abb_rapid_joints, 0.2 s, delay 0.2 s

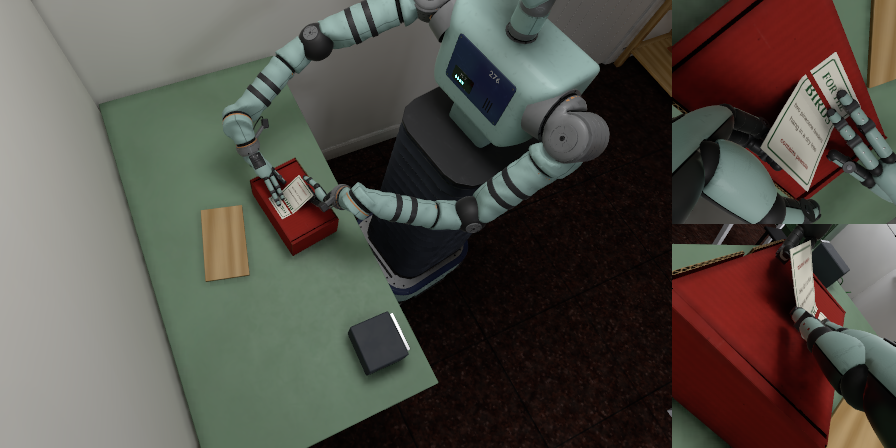R joints 60 37 -76 39 -70 73 62, 538 -217 65, 0 4 -100, 1 100 4, 28, tips 47 87 62, 22 122 79, 4 134 80. L joints 28 -1 -27 82 65 -78 156, 465 -114 140, 22 -97 -8, -4 -9 100, 38, tips 12 -14 104, 18 -66 105, 3 -64 106. Torso joints 370. Base. Camera 797 409 1225, -28 -32 -91, -83 55 7
T_ROB_R: MoveAbsJ [60.3,36.7,-75.6,38.8,-69.8,73.4,62.4], vmax, fine, tool0;
T_ROB_R: g_MoveTo 27.9;
T_ROB_R: Set_thumb [46.9,87.3,62.3];
T_ROB_R: Set_index [22.3,122.2,79.2];
T_ROB_R: Set_middle [3.7,133.5,79.6];
T_ROB_L: MoveAbsJ [27.8,-1.1,-26.6,81.7,65.0,-77.8,155.8], vmax, fine, tool0;
T_ROB_L: g_MoveTo 38.5;
T_ROB_L: Set_thumb [12.4,-13.8,104.4];
T_ROB_L: Set_index [18.3,-65.5,105.0];
T_ROB_L: Set_middle [3.1,-64.3,105.5];
Set_torso [369.5];
Set_base [0.0,0.0,0.0];

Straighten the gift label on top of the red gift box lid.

T_ROB_R: MoveAbsJ [60.4,36.5,-76.2,39.0,-70.5,72.7,63.6], vmax, fine, tool0;
T_ROB_R: g_MoveTo 12.8;
T_ROB_R: Set_thumb [46.9,87.5,62.4];
T_ROB_R: Set_index [22.3,120.1,81.7];
T_ROB_R: Set_middle [3.7,128.2,86.3];
T_ROB_L: MoveAbsJ [25.6,-0.5,-27.3,85.2,64.6,-79.0,157.4], vmax, fine, tool0;
T_ROB_L: g_MoveTo 37.7;
T_ROB_L: Set_thumb [12.6,-13.9,104.4];
T_ROB_L: Set_index [17.2,-64.0,105.0];
Set_base [0.1,0.0,0.0];
